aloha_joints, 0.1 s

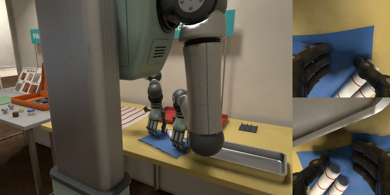R joints -5 8 -29 107 -17 -95 -115, 393 -75 822, 12 -4 -99, -95 30 -13, 40, tips 0 -30 145, 23 27 147, 0 28 146, -23 27 147. L joints 70 26 -109 96 -59 -26 -40, 460 100 822, 12 -3 -99, 95 -27 12, 40, tips 0 30 145, 23 -28 146, 0 -28 147, -23 -28 146. Torso joints 861. Base. Camera -464 -425 1281, 81 53 -24, 54 -84 -2
[1.222, 0.452, -1.907, 1.669, -1.026, -0.456, -0.694, 0.31, 0.000, 0.030, 0.145, 0.023, -0.028, 0.146, 0.000, -0.028, 0.147, -0.023, -0.028, 0.146, -0.086, 0.132, -0.514, 1.873, -0.302, -1.653, -2.007, 0.32, 0.000, -0.030, 0.145, 0.023, 0.027, 0.147, 0.000, 0.028, 0.146, -0.023, 0.027, 0.147, 0.861, 0.000, 0.000, 0.000]

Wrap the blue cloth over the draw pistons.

[1.219, 0.456, -1.909, 1.679, -1.025, -0.464, -0.689, 0.32, 0.000, 0.030, 0.145, 0.023, -0.027, 0.146, 0.000, -0.028, 0.147, -0.023, -0.027, 0.147, -0.088, 0.138, -0.524, 1.874, -0.301, -1.649, -1.998, 0.32, 0.000, -0.031, 0.145, 0.023, 0.028, 0.147, 0.000, 0.027, 0.147, -0.023, 0.028, 0.147, 0.861, 0.000, 0.000, 0.000]
